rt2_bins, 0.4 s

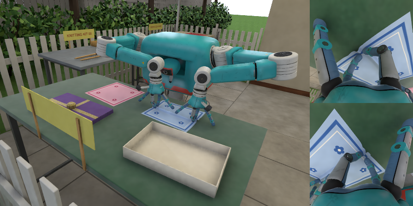R 330 49 813, 0 5 -100, -100 -10 0, 11, tips 0 -5 124, 95 0 110, 0 19 124, -95 0 110. L 327 263 809, 0 -5 -100, 99 10 0, 6, tips 0 13 118, 89 0 114, 0 -6 115, -89 0 114. Base. Camera 1113 539 1284, -76 -48 -44, -55 83 5

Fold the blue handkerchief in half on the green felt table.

0 128 128 128 128 128 128 255 128 134 125 126 128 129 128 118 124 130 128 129 128 128 128 128 128 128 232 128 125 130 132 128 125 128 127 131 124 128 125 128 128 128
